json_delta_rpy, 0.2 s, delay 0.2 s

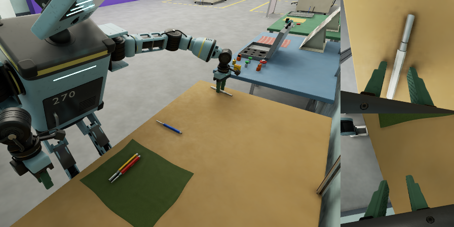R 377 -270 917, 1 0 -100, 100 10 1, 31. L 407 728 816, -1 1 -100, -10 -100 -1, 36. Base. Camera 915 -318 1438, -54 61 -58, 76 66 -1

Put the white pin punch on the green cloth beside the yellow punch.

{"left": {"position": {"x": 0.0, "y": 0.0, "z": -0.4}, "grip": 0.00}}
